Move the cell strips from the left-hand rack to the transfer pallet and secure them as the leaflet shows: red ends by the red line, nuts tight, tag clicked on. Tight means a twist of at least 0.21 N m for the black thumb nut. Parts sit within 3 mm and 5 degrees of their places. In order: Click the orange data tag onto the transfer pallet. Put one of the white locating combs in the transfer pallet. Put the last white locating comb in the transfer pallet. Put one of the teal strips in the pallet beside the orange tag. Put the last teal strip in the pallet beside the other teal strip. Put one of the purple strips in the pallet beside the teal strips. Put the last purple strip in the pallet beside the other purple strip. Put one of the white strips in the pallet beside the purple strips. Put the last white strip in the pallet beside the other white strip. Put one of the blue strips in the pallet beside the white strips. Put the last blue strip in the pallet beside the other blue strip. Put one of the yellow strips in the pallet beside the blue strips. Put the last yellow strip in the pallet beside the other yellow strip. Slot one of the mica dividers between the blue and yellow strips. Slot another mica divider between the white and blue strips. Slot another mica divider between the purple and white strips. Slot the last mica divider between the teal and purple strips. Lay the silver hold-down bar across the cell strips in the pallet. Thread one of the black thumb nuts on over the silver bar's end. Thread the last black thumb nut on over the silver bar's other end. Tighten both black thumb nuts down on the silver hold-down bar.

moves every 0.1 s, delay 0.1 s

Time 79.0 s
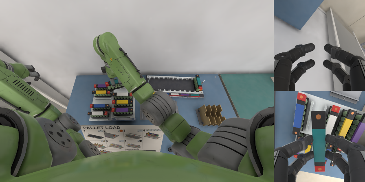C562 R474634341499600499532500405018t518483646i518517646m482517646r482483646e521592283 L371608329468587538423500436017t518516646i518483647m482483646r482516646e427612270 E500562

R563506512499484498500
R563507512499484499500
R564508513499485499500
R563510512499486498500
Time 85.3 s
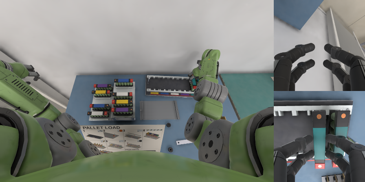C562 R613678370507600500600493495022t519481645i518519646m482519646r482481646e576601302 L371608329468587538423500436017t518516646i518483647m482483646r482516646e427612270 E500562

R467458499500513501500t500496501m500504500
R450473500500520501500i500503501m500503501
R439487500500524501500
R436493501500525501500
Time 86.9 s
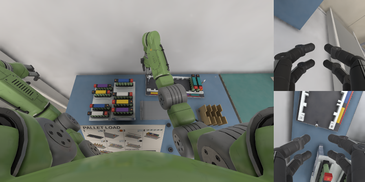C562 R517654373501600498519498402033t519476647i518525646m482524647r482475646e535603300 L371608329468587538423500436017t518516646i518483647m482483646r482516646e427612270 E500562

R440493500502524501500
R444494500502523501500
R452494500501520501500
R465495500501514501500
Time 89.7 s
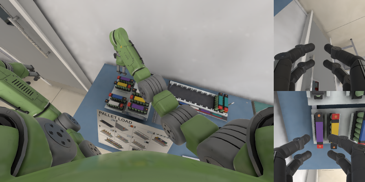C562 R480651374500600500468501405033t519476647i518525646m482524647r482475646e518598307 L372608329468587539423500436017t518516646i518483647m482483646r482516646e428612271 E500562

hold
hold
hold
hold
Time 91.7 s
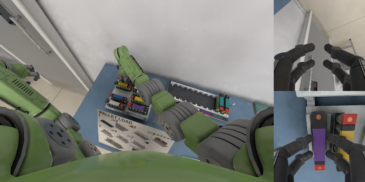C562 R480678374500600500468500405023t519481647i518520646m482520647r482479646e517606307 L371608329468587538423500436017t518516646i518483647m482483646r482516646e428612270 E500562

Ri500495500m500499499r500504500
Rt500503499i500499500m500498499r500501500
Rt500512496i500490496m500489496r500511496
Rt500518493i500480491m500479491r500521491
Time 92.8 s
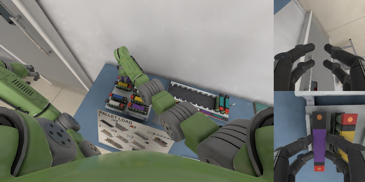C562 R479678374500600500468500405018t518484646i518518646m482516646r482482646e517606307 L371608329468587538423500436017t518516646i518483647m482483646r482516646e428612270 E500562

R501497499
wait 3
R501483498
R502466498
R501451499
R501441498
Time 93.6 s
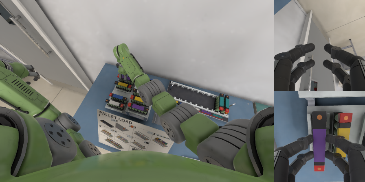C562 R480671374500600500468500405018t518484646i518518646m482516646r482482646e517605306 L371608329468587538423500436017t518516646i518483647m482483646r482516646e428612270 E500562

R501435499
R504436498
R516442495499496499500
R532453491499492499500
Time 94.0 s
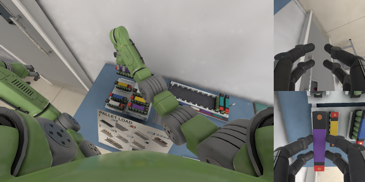C562 R480645374499600501468501405018t518484646i518518646m482516646r482482646e517597307 L371608329468587538423500436017t518516646i518483647m482483646r482516646e428612270 E500562

R548472486499488500500
R559489484499485500500
R564499482498483499500
R564501482498483499500
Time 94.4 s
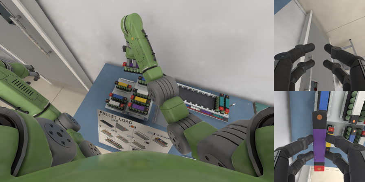C562 R498633369499600501484501401018t518484646i518518646m482516646r482482646e528593300 L371608329468587538423500436017t518516646i518483647m482483646r482516646e428612270 E500562

R562502483499483499500
R562503483499484499500
R562505483498484499500
R562507483499483499500e523505483
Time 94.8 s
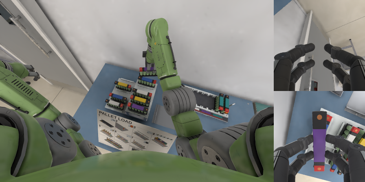C562 R525634362499600500509500400018t518484646i518518646m482516646r482482646e540594290 L371608329468587538423500436017t518516646i518483647m482483646r482516646e427612270 E500562

R563508483499483499500
R563510483499484499500
R562511483499484499500
R561513483499484499500
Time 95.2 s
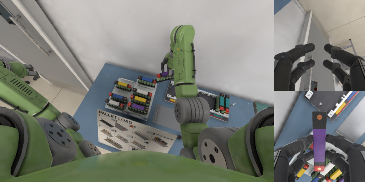C562 R551637355499600499533499406018t518484646i518518646m482516646r482482646e550596281 L371607329468587538423500436017t518516646i518483647m482483646r482516646e427611270 E500562

R561515483499484499500
R560517483500484499500
R559518483500484499500
R559519484500484499500
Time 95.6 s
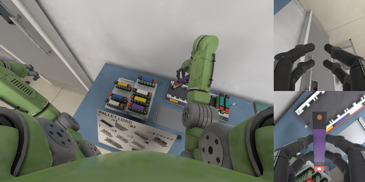C562 R574643349500600498552499415018t518484646i518518646m482516646r482482646e557599276 L371607329468587538423500436017t518516646i518483647m482483646r482516646e427611270 E500562

R558521484500485499500
R558522484500485499500
R557523484500485499500
R557523484500485499500
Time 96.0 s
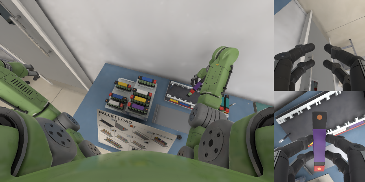C562 R603654341500600498572499431018t518484646i518518646m482516646r482482646e565601276 L371607329468587538423500436017t518516646i518483647m482483646r482516646e427611270 E500562

R556524484500485499500
R555524485501485498500
R552523485501486498500i499473487m499474488r499525488
R546521487500487499500
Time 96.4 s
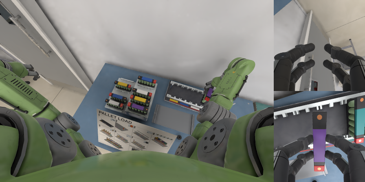C562 R627665335501600498586498449018t518484646i518518646m482516646r482482646e576603278 L371607329468587538423500436017t518516646i518483647m482483646r482516646e427611270 E500562

R533519490500491499500
R519516494501495498500
R508509497
R501501499501499499500
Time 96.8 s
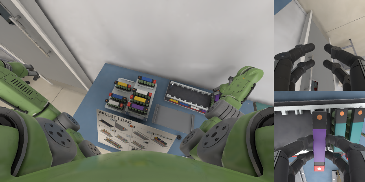C562 R642674331502600498592498461018t518484646i518518646m482516646r482482646e584604279 L371607329468587538423500436017t518516646i518483647m482483646r482516646e426611270 E500562

hold
hold
hold
R500498499
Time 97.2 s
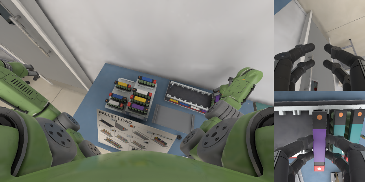C562 R642675331502600499593497462018t518484646i518518646m482516646r482482646e584605279 L371607329468587538423500436017t518516646i518483647m482483646r482516646e427611270 E500562

Ri499473486m499474487r499525488
R499498500i499473486m499474487r499525488
Ri499473487m499474488r499525488
Ri499473487m499474488r499525488
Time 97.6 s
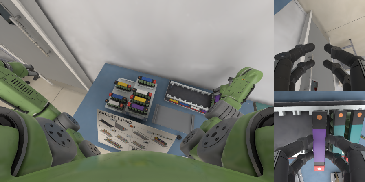C562 R642675331502600499593497462018t518484646i518517646m482516646r482482646e584605279 L371607329468587538423500436017t518516646i518483647m482483646r482516646e426611270 E500562

Ri499473487m499474488r499525488
Rt501520491i499473487m499474488r499526488
R499500499i499473487m499474488r499526488
R499502499500499500500i499473487m499474488r499526488
R499503499500498500500i499473487m499474488r499526488
R499504499500498500500i499473487m499474488r499526488
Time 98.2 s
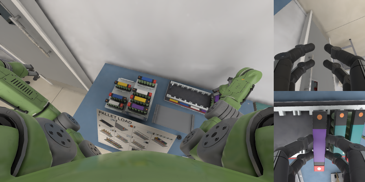C562 R642676331502600499593497463018t519484646i518517646m482516646r482482646e584605280 L371607329468587538423500436017t518516646i518483647m482483646r482516646e426611270 E500562

R499504499i499473487m499474488r499526488
R499504499i499473487m499474488r499526488
R500503499
R500503499
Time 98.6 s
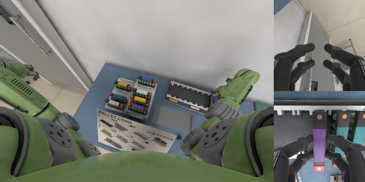C562 R642678331502600499593498464018t519484646i518517646m482516646r482482646e584606280 L371607329468587538423500436017t518516646i518483647m482483646r482516646e426611270 E500562

R499504499
R499504499
hold
hold
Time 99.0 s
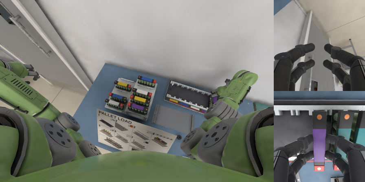C562 R642681331502600499593498464018t519484646i518517646m482516646r482482646e584607280 L371607329468587538423500436017t518516646i518483647m482483646r482516646e426611270 E500562

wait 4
R498499499
hold
R499499498
hold
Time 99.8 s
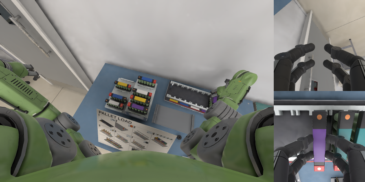C562 R642681331502600499593497465018t519484646i518517646m482516646r482482646e584607280 L371607329468587538423500436017t518516646i518483647m482483646r482516646e426611270 E500562

R499500499t500515494i499479491m499480492r499520492
Rt500505499i500492498m500493498r500507498
Rt500499500i500501500m500501500r500499500
Rt500499500i500501500m500501500r500499500
Rt500498500i500501500m500501500r500499500
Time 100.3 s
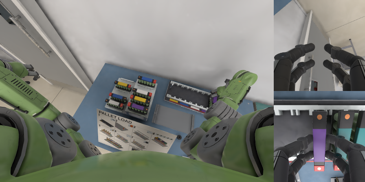C562 R642681331502600499593497464021t519482647i518519647m482518646r482481646e585607280 L371607329468587538423500436017t518516646i518483647m482483646r482516646e427611271 E500562

Ri500501500m500501500r500499500
Rr500499500
Ri500500499
Ri500500499m500500499r500500499
Rr500501499
Rr500501500
hold
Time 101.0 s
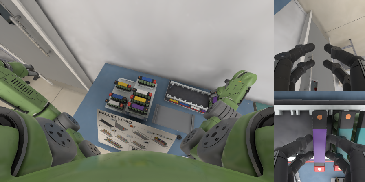C562 R642681331502600499593497464024t519481647i518520646m482519646r482480645e584607280 L371607329468587538423500436017t518516646i518483647m482483646r482516646e427611270 E500562

R500496499
R499484499500504500500r500501500
R499473499499510501500t500498499i500502500m500502500r500499500
R498471498498520503500t500495500i500503501m500504501r500496501
R496474498497529504500i500503501m500504501
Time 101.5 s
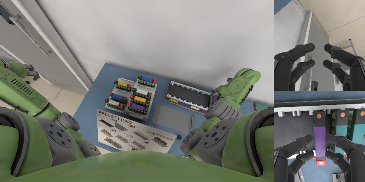C562 R642675331502600498591498458025t519480647i518521646m482520646r482481646e584605280 L371607329468587538423500436017t518516646i518483647m482483646r482516646e427611270 E500562

R496476498497533505500r500496501
R497477498497534505500t499499500r500498500
R497477498497534505500i500501500m500501500
R497477497498534505500
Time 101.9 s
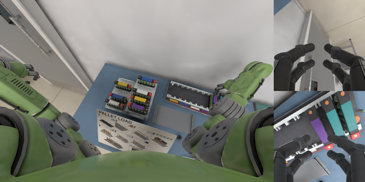C562 R640664330494600495561500421032t519476647i518524647m482524647r482476647e587600281 L371607329468587538423500436017t518516646i518483647m482483646r482516646e427611270 E500562

R497477497498534505500
R496477497499534505500
R496477497499534505500
R496478497500534505500
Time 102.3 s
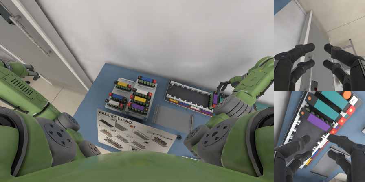C562 R639654330485599499514501401033t518476647i518524647m482524647r482476647e589597281 L371607329468587538423500436017t518516646i518483647m482483646r482516646e427611270 E500562

R496477497501534505500
R496478496502534506500
R496477496502534505500
R495478496502533505500
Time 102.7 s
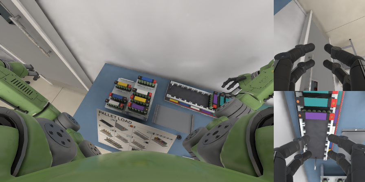C562 R637646329480598508468502405033t518476647i518524647m482524647r482476647e589597277 L371607329468587538423500436017t518516646i518483647m482483646r482516646e427611270 E500562

R496478497503533505500e493502488
R495478497504534504500
R495477497504534503500
R495478496504534503500
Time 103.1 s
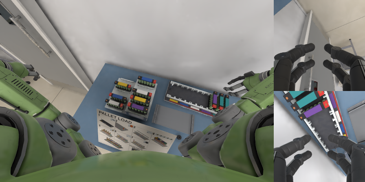C562 R635635329483595525421502438033t518476647i518524647m482524647r482476647e586600272 L371607329468587538423500436017t518516646i518483647m482483646r482516646e427612270 E500562

R495478497505534502500
R494478497505534502500
R494478497505534501500
R495478498505534500500
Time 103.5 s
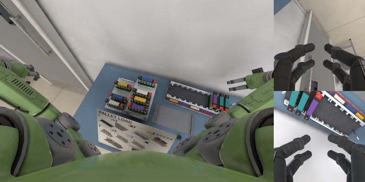C562 R634626328497593538401502486033t518476647i518524647m482524647r482476647e580607268 L371607329468587538423500436017t518516646i518483647m482483646r482516646e427612271 E500562

R494478498505533500500e486506497
R494478498505533500500e485501499
R495478498505533499500e486499500
R495479498505532499500e488498502
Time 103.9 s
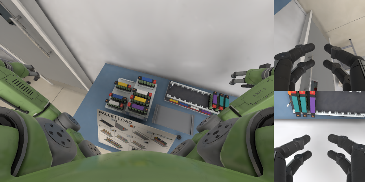C562 R632616328518589541407502537033t518476647i518524647m482524647r482476647e575611267 L371607329468587538423500436017t518516646i518483647m482483646r482516646e427612271 E500562

R496483498504526499500
R497488499503518500500
R499494499502509500500
R501498499500503500500
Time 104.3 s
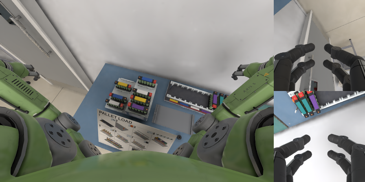C562 R631609327535587536428500569033t518476647i518524647m482524647r482476647e571610268 L371607329468587538423500436017t518516646i518483647m482483646r482516646e427612271 E500562

hold
hold
hold
hold
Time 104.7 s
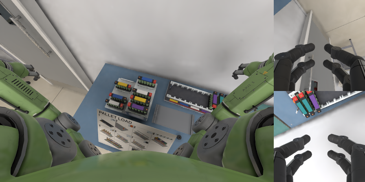C562 R631608327536587535430500571033t518476647i518524647m482524647r482476647e570610268 L371607329468587538423500436017t518516646i518483647m482483646r482516646e427612271 E500562

B496499500
B484498500
B469497501
B457495501
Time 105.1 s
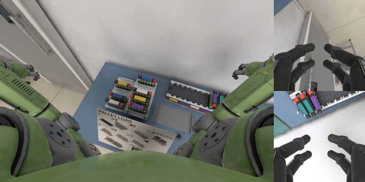C562 R631609326536587534430501571033t518476647i518524647m482524647r482476647e571610266 L371608328468587538423500436017t518516646i518483647m482483646r482516646e427611269 E500562

B451494500
B453494500
B462496501
B478497501
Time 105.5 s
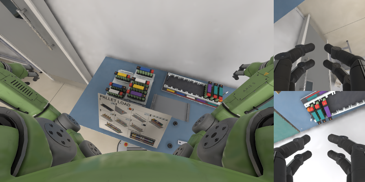C562 R631608327536586535430500571033t518476647i518524647m482524647r482476647e570610269 L371607328468586539423501436017t518516646i518483647m482483646r482516646e427612272 E500562

hold
hold
hold
hold
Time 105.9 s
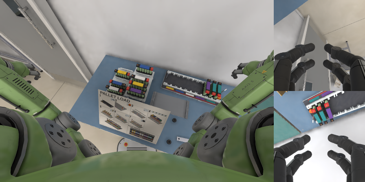C562 R631609328536587535430500571033t518476647i518524647m482524647r482476647e571610269 L371608330468587538423500436017t518516646i518483647m482483646r482516646e427612271 E500562

hold
hold
hold
hold
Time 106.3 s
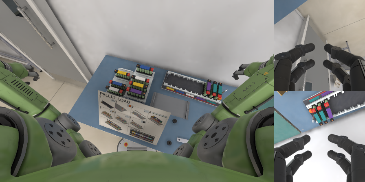C562 R631608327536586535430500571033t518476647i518524647m482524647r482476647e570610269 L371607329468587539423500436017t518516646i518483647m482483646r482516646e427612271 E500562

hold
hold
R495489506499498500500
R488479509499494501500
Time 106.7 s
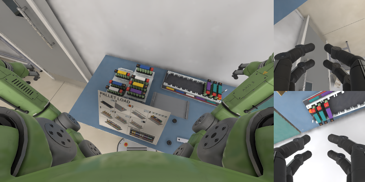C562 R631608327536587535430500571033t518476647i518524647m482524647r482476647e571610268 L371607329468587538423500436017t518516646i518483647m482483646r482516646e427612270 E500562

R476486519498488502500
R466498531497483503500
R459504540496480503500
R457507542496479503500
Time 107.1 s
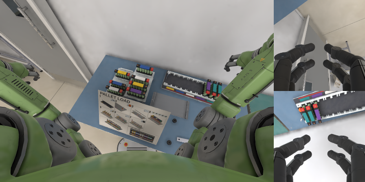C562 R619604340526589537417501556033t518476647i518524647m482524647r482476647e570603273 L371607329468587539423500436017t518516646i518483647m482483646r482516646e427612271 E500562

R455509541496478503500
R453509538495477503500
R451509533495477502500
R450510529495476501500
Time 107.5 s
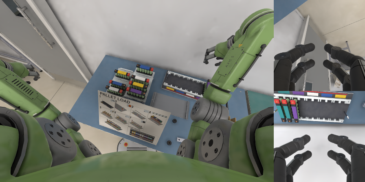C562 R601607355512593536404501530033t518476647i518524647m482524647r482476647e567600280 L371608329468587538423500436017t518516646i518483647m482483646r482516646e427612270 E500562

R447513525495475501500
R445515521495475501500
R444517514494474500500
R443518508494474500500
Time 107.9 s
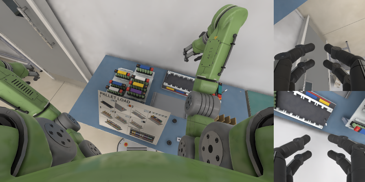C562 R575614368498596528401501488033t518476647i518524647m482524647r482476647e561597288 L371607329468587538423500436017t518516646i518483647m482483646r482516646e427612270 E500562

R443520500494475499500
R444521493495475498500
R446522486495476498500
R447522482495477498500
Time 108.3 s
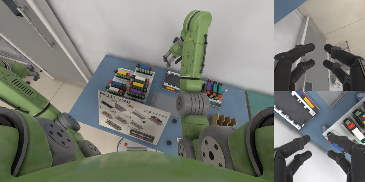C562 R553622368492598518410501456033t518476647i518524647m482524647r482476647e552597289 L371607329468587538423500436017t518516646i518483647m482483646r482516646e427612270 E500562

R449522477496477497500
R450522474496478497500
R451523472496479497500e484506485
R452523470497480497500e485507485
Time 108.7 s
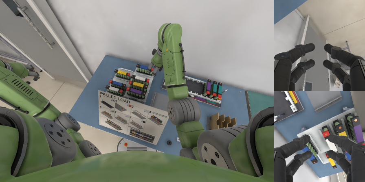C562 R527634357493600507434501425033t518476647i518524647m482524647r482476647e544601283 L371608329468587538423500436017t518516646i518483647m482483646r482516646e427612270 E500562

R454523468497481496500e486509485
R456523468497481496500e487508486
R461523471498483497500
R469523476498487498500
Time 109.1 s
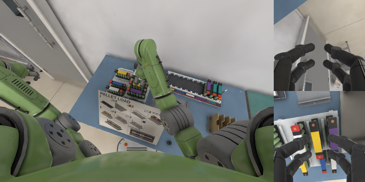C562 R507644344499600502458501409033t518476647i518524647m482524647r482476647e538604276 L371608329468587538423500436017t518516646i518483647m482483646r482516646e427612270 E500562

R482522485499492499500
R493520494
R499512498
R501504499500500501500
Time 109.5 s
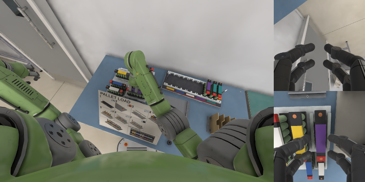C562 R499654339501600500467501405033t518476647i518524647m482524647r482476647e535609273 L371608329468587538423500436017t518516646i518483647m482483646r482516646e428612270 E500562

hold
hold
hold
hold
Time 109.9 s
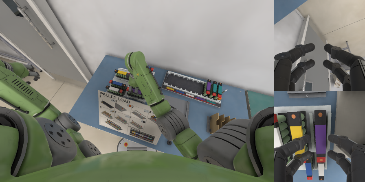C562 R499654339500600500467500405033t518476647i518524647m482524647r482476647e535610273 L371608329468587538423500436017t518516646i518483647m482483646r482516646e427612270 E500562

R502499498
R503499498
hold
hold
hold
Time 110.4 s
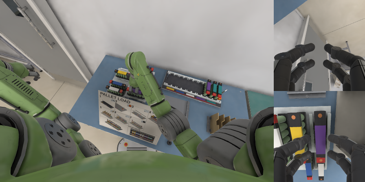C562 R500654339500600500467500405033t518476647i518524647m482524647r482476647e536610273 L371608329468587538423500436017t518516646i518483647m482483646r482516646e427612270 E500562

R501507498499500500500
R501513496t500503500i500497500m500497500r500503500
R501514497t500506500i500495500m500495500r500505500
R501513498i500495500m500495500r500505500
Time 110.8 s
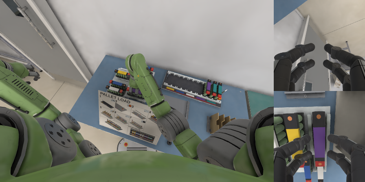C562 R500658338500600499467499405029t518477647i518523647m482523647r482477647e536612273 L371608329468587538423500436017t518516646i518483647m482483646r482516646e427612270 E500562

R501508498t500506500i500495500m500495500r500505500
Rt500501500i500495500m500495500r500505500
Rt500501500i500499500m500499500r500501500
Rt500509497i500490496m500490496r500511496
Rt500517493i500480491m500480491r500521491
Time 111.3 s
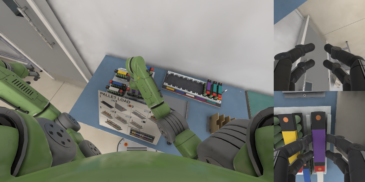C562 R499660338500600500467500405022t518481647i518519647m482519647r482481647e536614272 L371608329468587538423500436017t518516646i518483647m482483646r482516646e427612270 E500562

Rt500521490i500473487m500473487r500528486
Rr500527487
hold
hold
R507487498500498500500t500519492
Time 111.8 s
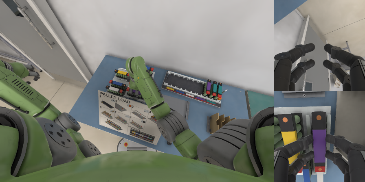C562 R500661338500600499467499405018t518484646i518517646m482517646r482483646e536614272 L371608329468587538423500436017t518516646i518483647m482483646r482516646e427612270 E500562

R517476497500495500500
R535479494500489501500
R552487490499484500500e520496482
R561492489499482500500e520501481
